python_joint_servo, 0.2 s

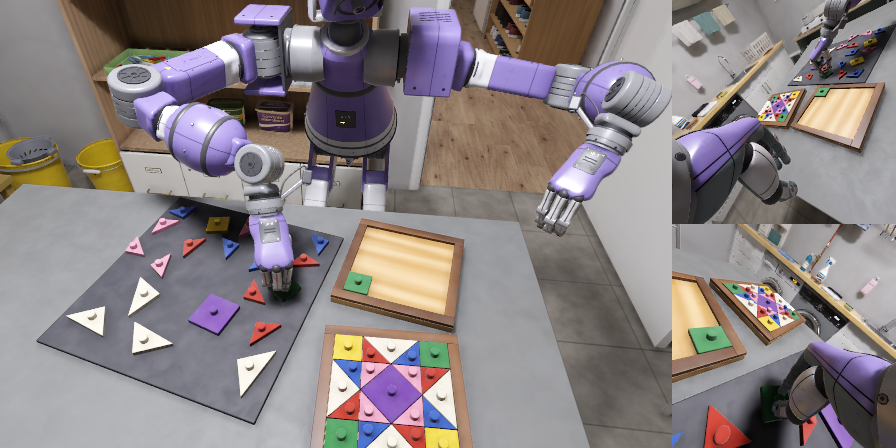R joints 123 40 -102 111 54 -60 65, 550 -65 33, 0 0 -100, 95 31 0, 2, tips 15 33 124, 16 57 126, 7 43 72, -10 41 64. L joints 31 82 20 102 104 -78 -29, 446 404 150, 0 0 -100, -76 65 0, 25, tips 15 -27 124, 21 -67 125, 4 -67 125, -12 -67 122. Torso joints 367. Base. Camera 1040 86 638, -74 -8 -67, -11 99 1
right.servo_j([2.142, 0.691, -1.773, 1.931, 0.939, -1.056, 1.139])
right.gripper.move(0.002)
right.move_thumb(0.015, 0.033, 0.124)
right.move_index(0.016, 0.057, 0.126)
right.move_middle(0.007, 0.043, 0.072)
right.move_ring(-0.010, 0.041, 0.064)
left.servo_j([0.543, 1.426, 0.342, 1.789, 1.813, -1.367, -0.503])
left.gripper.move(0.025)
left.move_thumb(0.015, -0.027, 0.124)
left.move_index(0.021, -0.067, 0.125)
left.move_middle(0.004, -0.067, 0.125)
left.move_ring(-0.012, -0.067, 0.122)
torso.move(0.367)
base.move(0.000, 0.000, 0.000)

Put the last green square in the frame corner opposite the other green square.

right.servo_j([2.171, 0.686, -1.748, 1.944, 0.984, -1.079, 1.115])
right.gripper.move(0.001)
right.move_thumb(0.016, 0.041, 0.123)
right.move_index(0.017, 0.049, 0.124)
right.move_middle(0.007, 0.043, 0.069)
right.move_ring(-0.010, 0.041, 0.061)
left.move_middle(0.004, -0.066, 0.125)
